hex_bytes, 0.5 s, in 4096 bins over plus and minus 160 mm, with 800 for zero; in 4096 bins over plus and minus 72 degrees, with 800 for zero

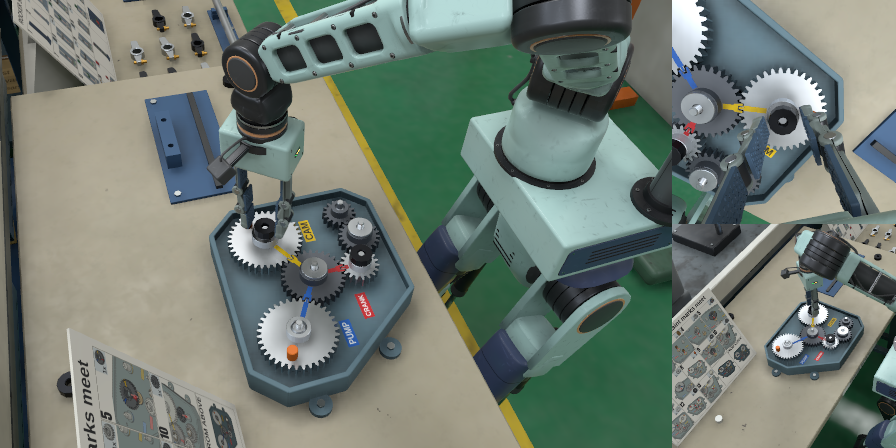R -55 729 637, 0 100 2, -95 -1 32, 40. Base. Camera 828, 5 75 65, 100 -7 0

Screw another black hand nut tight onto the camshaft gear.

7FB7FD8007F480619FB57800800800
